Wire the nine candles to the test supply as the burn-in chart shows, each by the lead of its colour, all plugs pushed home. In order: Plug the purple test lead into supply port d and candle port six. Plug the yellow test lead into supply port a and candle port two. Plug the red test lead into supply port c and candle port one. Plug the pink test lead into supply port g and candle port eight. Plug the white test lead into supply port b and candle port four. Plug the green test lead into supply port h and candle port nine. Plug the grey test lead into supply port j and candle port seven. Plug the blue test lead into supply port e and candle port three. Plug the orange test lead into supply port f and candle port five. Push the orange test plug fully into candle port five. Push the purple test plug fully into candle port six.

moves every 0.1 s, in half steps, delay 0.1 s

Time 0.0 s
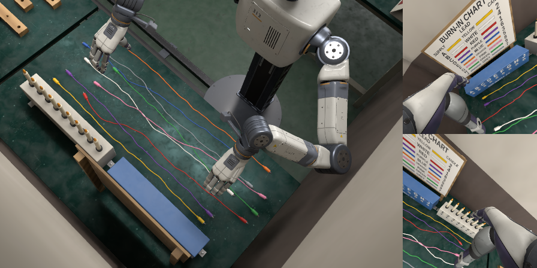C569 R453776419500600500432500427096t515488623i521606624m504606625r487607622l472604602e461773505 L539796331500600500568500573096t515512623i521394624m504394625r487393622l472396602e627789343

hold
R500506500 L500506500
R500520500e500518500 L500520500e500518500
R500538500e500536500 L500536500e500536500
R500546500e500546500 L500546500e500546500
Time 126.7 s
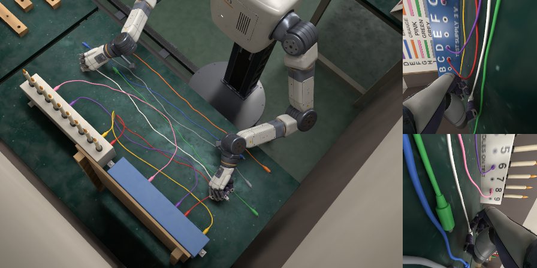C569 R409869469440567544439497421002t517534605i518558607m506543573r490540565l478539559e477842546 L553868326540567437584502555006t518468606i518438608m506457574r490460566l479461560e627847404

Rt501506498i501494498m500500497r500500497l501501497 L503506500
Rm500500497r500500497 L501506501i500505500
Rm500500497r500500497l501500498 Li501505500
Rt501506497m500500497r500500497l500500498 L499508501i501505500
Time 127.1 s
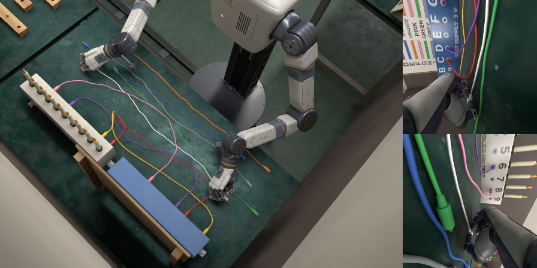C569 R409869469440567544439497421001t517535606i518558607m507544569r490540561l479540555e477842546 L553869326539567437584502554003t518468606i518442608m506457574r490460566l479461560e628847404

Lt500499500i500501499
Ri501493497m500500497r500501497l500500498 L501508501t500496499i501504498m500500499r500500499l500500499
Lt500493497i501506496m500500497r500500497l500500497
Rm500500497l500501498 Lt501492497i502508496l501500497
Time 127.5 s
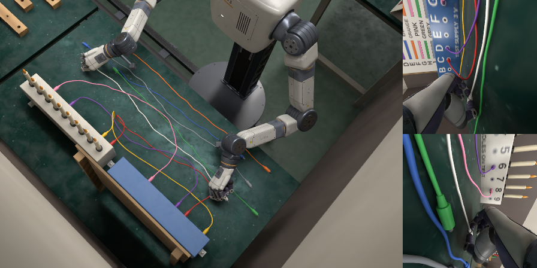C569 R409869469440567544439497421001t517535606i518558607m507544565r491541558l479540553e477842546 L553869326539567437584502554001t517466606i519443608m506457573r490460565l478461558e628847404

Lm500500497r500500497
R503502500t502511495i502490495m500501499r499501499 L500502503t501489495i502511494m500500497r500500497l501499498
R503494500t503515492i503486492l500501499 L498496504t502485492i503515491m500500497l500500498
R504478496500496497500r499501499 L498484504503504500500m500500497r500500497l500500498
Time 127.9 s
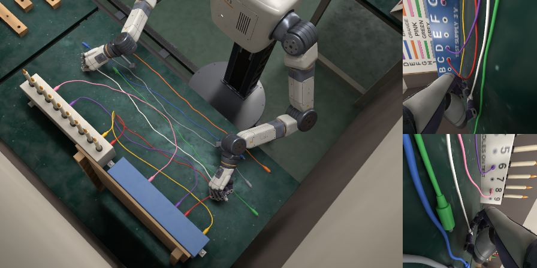C569 R410869469440567544439497421001t517535606i518558607m507544563r490541557l479541552e477842546 L553869326539567437584502554001t517466606i519443608m506457569r490460561l479460556e628847404

R506458492497488494500t502514493i503487493m500501499r500502499 L497472503503512500500t502486493i503514492m500500497r500499497l500500498
R510448482495480491500t501509496i502492496 L496466501506520503500t501490495i502510495m500500497l500499498
R512454469492472488500t501507497i501493497 L494468500508526503500t501492496i502508496m500500497r500499497l500499498
R514464457492466486500t501507496 L492470494510530502500i502509495r500499498l500499498
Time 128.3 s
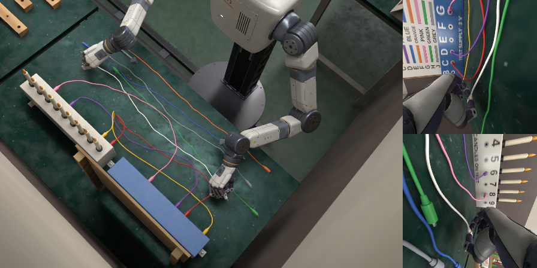C569 R411861466439570537447498416002t517535606i519557608m507545562r490543556l478541551e475840547 L552863327532569436589501546001t518466607i518444609m506457566r490459558l478460553e630845402

R514478448492464486500t501508496i501493496 L489474491510530502500m500499498
R517488442495464486500 L485476487510530502500r500499499l500499499
R517492440495466486500t501509495i502492495 L482478484510532502500t501490495i501510494m500499499r500499499
R516492441496466487500t501511494i502491495 L481482480508532500500t501488494i502511493r499498499
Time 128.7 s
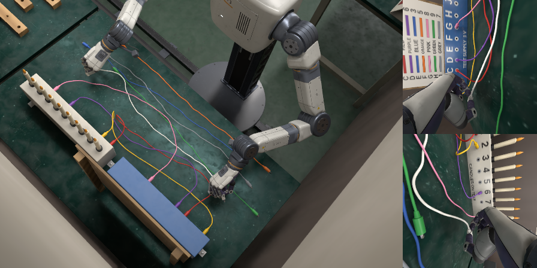C569 R415857455440577519468499405002t517535606i518557608m507545562r490543556l478541551e470836548 L549858325518574435596500527001t518466607i519444609m506456563r490458556l478458551e636837395

R514492440497464489500t501512493i502489494 L481488480506532500500t501486493i503513492
R516494441499464490500t502514493i502488493 L479490478506530500500t502485492i502514491
R516492441499464493500t502515492i502486492 L481492477504530499500t502484491i499515490
R516494441499464496500t502516491i503486491 L481490477504530499500
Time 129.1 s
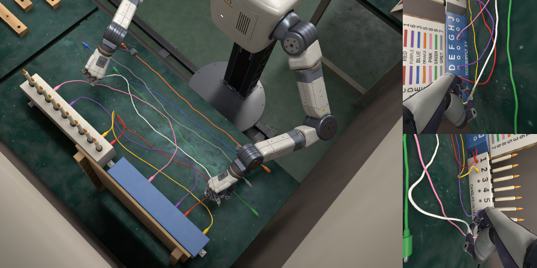C569 R418856442443582504492499400001t517535606i519557608m507545562r490543556l478541551e465833543 L544856320505576436600498505001t517466607i518444609m506455563r489457556l478458551e638829388

R516494441499464499500 L481492477501532499500
R517494440500466500500 L479492478500532500500
R517492440500466503500 L481492477499532499500
R517492440498466504500 L479494478499530499500
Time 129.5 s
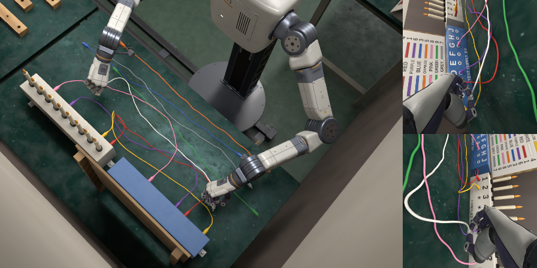C569 R422855430444582490517500401001t516535606i519558608m507545562r490543556l478541551e460830537 L540854316492577437599497484001t517466607i520444609m506455563r489457556l478458551e637823382

R516494441497464506500 L479494475497530500500
R516494441497464508500 L479496478494532500500t502486492i501514491
R516494441495466510500 L479498478493532501500t502488493i501512492
R512496439494466511500 L479502478491532503500t501492496i500508495m500499499l500500499
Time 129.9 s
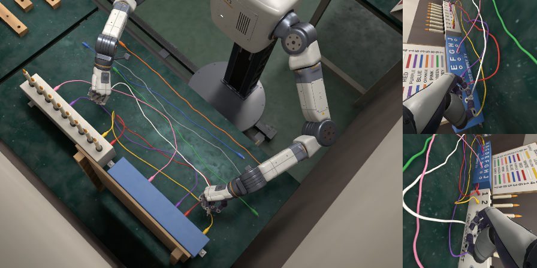C569 R425853417444579475540500408001t516535606i519558608m507545562r490543556l478541551e457828529 L535853311479575438593496463001t518466607i520444609m506455563r489457556l478458551e633820378

R502502441493464513500 L479506475491532503500
R492508447493464513500 L478508477491532503500
R483514456491464514500 L479508478491532505500l501500500
R481514468490468512500 L484508483491528505500
